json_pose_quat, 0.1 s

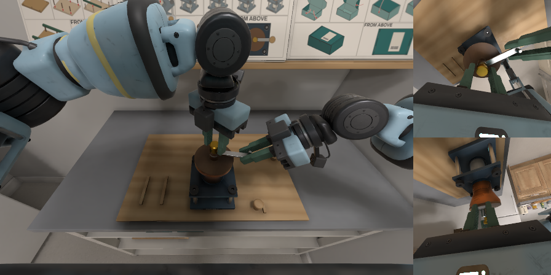R 403 -97 1055, 6 77 -64, -100 9 0, 17. L 410 -19 1089, 0 0 -100, -70 -71 0, 33. Base. Head 0 46. Camera 178 0 1349, 70 0 -72, 0 -100 0
{"right": {"position": [0.403, -0.097, 1.055], "rotation": [0.312, -0.612, 0.667, 0.287], "gripper": 0.017}, "left": {"position": [0.410, -0.019, 1.089], "rotation": [0.000, 0.925, -0.380, -0.002], "gripper": 0.033}, "base": [0.000, 0.000, 0.000], "head": [0.001, 0.798]}

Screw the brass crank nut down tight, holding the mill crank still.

{"right": {"position": [0.403, -0.097, 1.056], "rotation": [0.312, -0.612, 0.668, 0.287]}, "left": {"position": [0.409, -0.020, 1.089], "rotation": [0.001, 0.991, -0.137, -0.002], "gripper": 0.040}, "head": [0.001, 0.796]}
